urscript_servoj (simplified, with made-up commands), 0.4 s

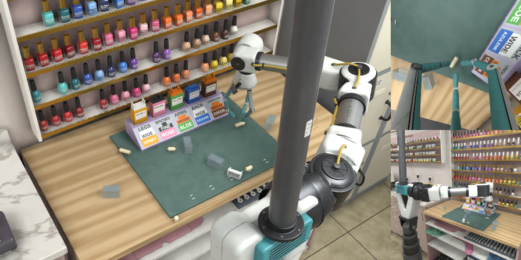R joints 103 64 -105 94 93 -82 36, 603 -456 55, 0 0 -100, 99 -13 0, 32, tips 0 -23 199, 19 11 200, -20 11 199. Torso joints 291. Base. Camera -329 477 1192, 58 -45 -68, -59 -81 4
servoj([1.7990, 1.1160, -1.8364, 1.6323, 1.6168, -1.4259, 0.6369])
rq_move(208)
set_thumb([0.000, -0.023, 0.199])
set_index([0.019, 0.011, 0.200])
set_middle([-0.020, 0.011, 0.199])
set_torso([0.291])
set_base([0.000, 0.000, 0.0000])

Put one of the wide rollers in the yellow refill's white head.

servoj([1.7743, 1.1173, -1.8405, 1.6308, 1.6062, -1.4006, 0.6444])
set_index([0.020, 0.011, 0.200])
set_base([0.000, 0.000, 0.0001])
